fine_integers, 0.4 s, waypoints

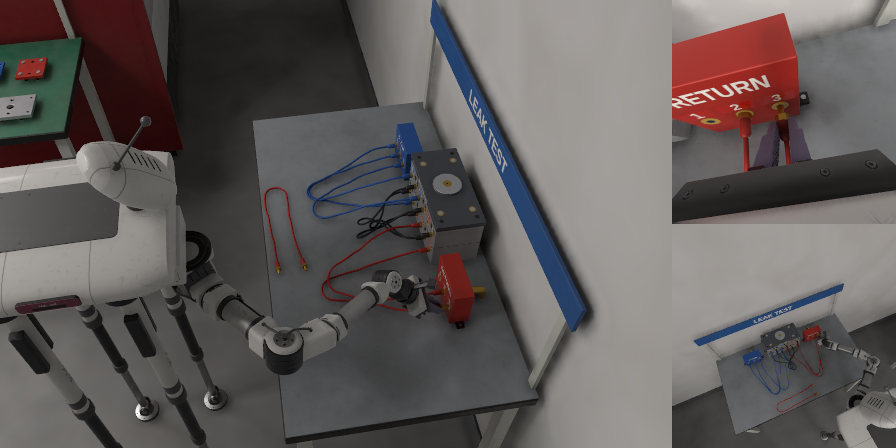R 908 -97 60, 70 -2 -72, -2 -100 1, 14. Base. Camera 479 -1034 1621, 9 64 -76, 99 -17 -2
90850,-9717,5966,28921,-233,11766,1395,0,0,0

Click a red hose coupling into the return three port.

91482,-9722,6089,28901,-221,11819,0,9,-2,-1
